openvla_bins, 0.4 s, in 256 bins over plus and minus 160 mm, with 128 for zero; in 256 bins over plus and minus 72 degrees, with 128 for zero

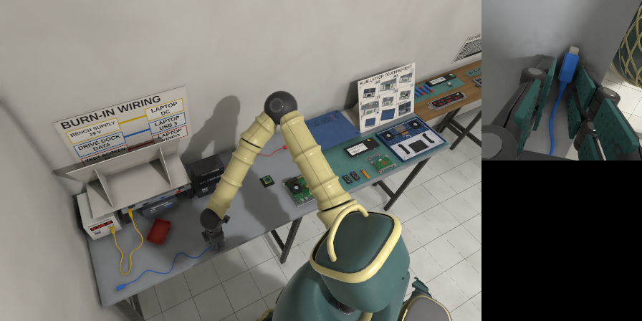R -105 356 1378, 2 59 81, 49 69 -53, 24. Base. Camera 1325, 3 -62 -79

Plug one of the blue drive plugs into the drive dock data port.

128 128 128 128 128 128 0 128 128 128
